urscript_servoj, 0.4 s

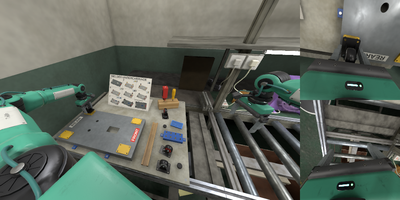R joints 102 33 -97 87 -80 91 -72, 638 -182 264, 0 -1 -100, 82 58 0, 110. L joints 88 91 -107 68 98 -72 -97, 393 803 76, 1 0 -100, -96 -29 -1, 53. Torso joints 610. Base. Camera 115 33 640, 69 41 -59, 51 -86 0
servoj([1.7832, 0.5839, -1.6924, 1.5171, -1.3984, 1.5919, -1.2615]) # right
rq_move(0) # right
servoj([1.5356, 1.5864, -1.8749, 1.1898, 1.7095, -1.2539, -1.6915]) # left
rq_move(131) # left
set_torso([0.610])
set_base([0.000, 0.000, 0.0000])

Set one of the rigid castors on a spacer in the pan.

servoj([1.5161, 1.5756, -1.8886, 1.1795, 1.7265, -1.2248, -1.6958]) # left
rq_move(158) # left
